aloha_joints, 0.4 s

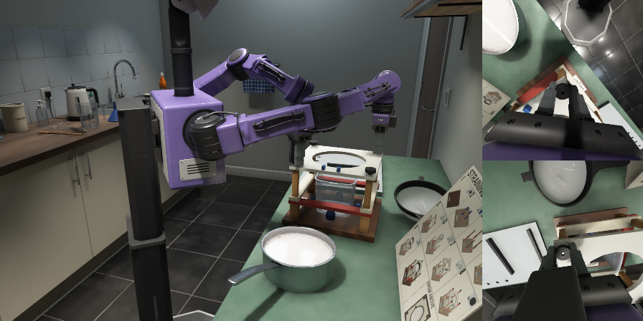R joints 104 21 80 50 64 116 -149, 652 -190 217, 0 0 -100, -66 -75 0, 29. L joints 126 -17 76 76 -22 -92 110, 346 -193 218, 0 1 -100, 4 100 1, 27. Torso joints 766. Base. Camera -156 -1123 578, 31 89 -32, 94 -33 -2
[2.206, -0.305, 1.320, 1.332, -0.382, -1.608, 1.912, 0.29, 1.809, 0.362, 1.400, 0.865, 1.119, 2.025, -2.597, 0.31, 0.766, 0.000, 0.000, 0.000]

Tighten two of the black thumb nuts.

[1.997, -0.272, 1.491, 1.332, -0.567, -1.799, 1.127, 0.00, 1.762, 0.363, 1.499, 0.857, 1.002, 2.081, -1.661, 0.00, 0.765, 0.000, 0.000, 0.000]
